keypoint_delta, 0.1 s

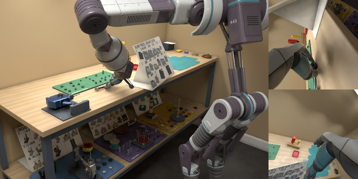R 166 17 1769, 0 100 0, -44 0 90, 119, tips 21 -14 152, 30 130 154, 6 130 155. L -141 562 1480, -70 66 27, -31 5 -95, 16, tips 21 -32 154, 23 -83 155, 9 -54 93. Base. Camera 584, 1 37 93, 100 -3 0

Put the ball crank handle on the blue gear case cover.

R500500500t500500500 L500500500505499515495501485t501485495i502514495m500501496 B500500500
